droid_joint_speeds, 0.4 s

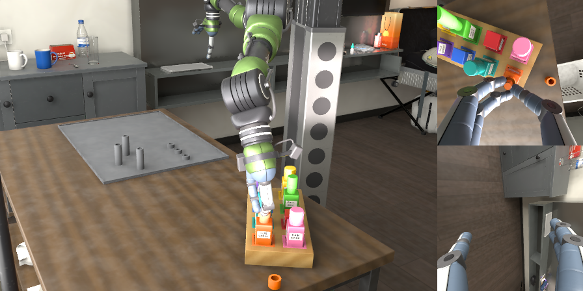R joints 66 -17 125 0 -109 0, 225 -539 226, 26 -58 -77, 31 -71 63, 126, tips 0 -75 146, 12 74 147, -12 74 147. L joints 71 37 38 -23 -52 -150, 229 802 117, -14 -17 -97, -7 98 -16, 0, tips 0 9 143, 12 -15 147, -12 -3 143. Torso joints 781. Base. Camera 430 1627 574, -12 -92 -36, -99 12 2

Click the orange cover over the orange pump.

[0.00, 0.00, 0.00, 0.00, 0.00, 0.00, 0.00, 0.000, 0.000, 0.000, 0.000, 0.000, 0.000, 0.000, 0.000, 0.000, 0.00, 0.00, 0.01, 0.00, -0.01, -0.01, 0.95, 0.000, 0.017, 0.003, 0.000, -0.030, 0.008, 0.000, -0.007, 0.000, 0.000, 0.000, 0.000, 0.000]
